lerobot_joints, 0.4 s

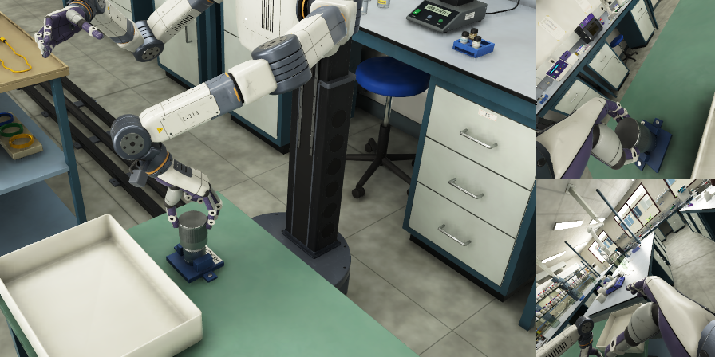R joints 40 28 -21 108 -116 47 -111, 613 -57 1170, 10 98 -15, 99 -9 7, 96, tips 15 -12 123, 21 106 124, 4 106 125, -13 107 122, -28 104 102. L joints 92 30 -117 52 99 -108 166, 589 371 915, 0 0 -100, 84 -54 0, 49, tips 16 -15 124, 24 -79 126, 6 -79 125, -10 -43 56, -22 -42 51. Torso joints 701. Camera 1098 1234 1710, -52 -64 -57, -78 62 2
{"right_j1.pos": 39.5, "right_j2.pos": 27.5, "right_j3.pos": -20.7, "right_j4.pos": 107.7, "right_j5.pos": -116.1, "right_j6.pos": 46.5, "right_j7.pos": -111.0, "right_grip.pos": 100, "right_thumb_x.pos": 14.9, "right_thumb_y.pos": -12.0, "right_thumb_z.pos": 123.1, "right_index_x.pos": 21.1, "right_index_y.pos": 105.6, "right_index_z.pos": 124.2, "right_middle_x.pos": 3.9, "right_middle_y.pos": 106.3, "right_middle_z.pos": 125.3, "right_ring_x.pos": -12.5, "right_ring_y.pos": 106.7, "right_ring_z.pos": 121.6, "right_little_x.pos": -28.1, "right_little_y.pos": 104.4, "right_little_z.pos": 102.2, "left_j1.pos": 92.5, "left_j2.pos": 30.0, "left_j3.pos": -117.0, "left_j4.pos": 51.9, "left_j5.pos": 99.4, "left_j6.pos": -107.6, "left_j7.pos": 165.9, "left_grip.pos": 52, "left_thumb_x.pos": 15.7, "left_thumb_y.pos": -14.8, "left_thumb_z.pos": 124.4, "left_index_x.pos": 24.4, "left_index_y.pos": -79.3, "left_index_z.pos": 125.6, "left_middle_x.pos": 5.7, "left_middle_y.pos": -79.2, "left_middle_z.pos": 125.3, "left_ring_x.pos": -10.0, "left_ring_y.pos": -42.9, "left_ring_z.pos": 56.2, "left_little_x.pos": -21.9, "left_little_y.pos": -41.7, "left_little_z.pos": 51.2, "t1.pos": 701.2}

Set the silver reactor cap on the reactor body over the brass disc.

{"right_j1.pos": 39.8, "right_j2.pos": 27.4, "right_j3.pos": -20.8, "right_j4.pos": 107.6, "right_j5.pos": -116.3, "right_j6.pos": 46.7, "right_j7.pos": -110.8, "right_grip.pos": 100, "right_thumb_x.pos": 14.9, "right_thumb_y.pos": -12.0, "right_thumb_z.pos": 123.1, "right_index_x.pos": 21.1, "right_index_y.pos": 105.6, "right_index_z.pos": 124.3, "right_middle_x.pos": 3.9, "right_middle_y.pos": 106.3, "right_middle_z.pos": 125.3, "right_ring_x.pos": -12.6, "right_ring_y.pos": 106.7, "right_ring_z.pos": 121.6, "right_little_x.pos": -28.1, "right_little_y.pos": 104.3, "right_little_z.pos": 102.2, "left_j1.pos": 99.6, "left_j2.pos": 37.3, "left_j3.pos": -122.9, "left_j4.pos": 76.9, "left_j5.pos": 81.8, "left_j6.pos": -95.1, "left_j7.pos": 143.8, "left_grip.pos": 36, "left_thumb_x.pos": 18.1, "left_thumb_y.pos": -51.6, "left_thumb_z.pos": 113.5, "left_index_x.pos": 22.2, "left_index_y.pos": -60.0, "left_index_z.pos": 122.4, "left_middle_x.pos": 5.7, "left_middle_y.pos": -61.1, "left_middle_z.pos": 120.3, "left_ring_x.pos": -10.1, "left_ring_y.pos": -43.1, "left_ring_z.pos": 56.1, "left_little_x.pos": -21.2, "left_little_y.pos": -40.8, "left_little_z.pos": 51.8, "t1.pos": 699.8}
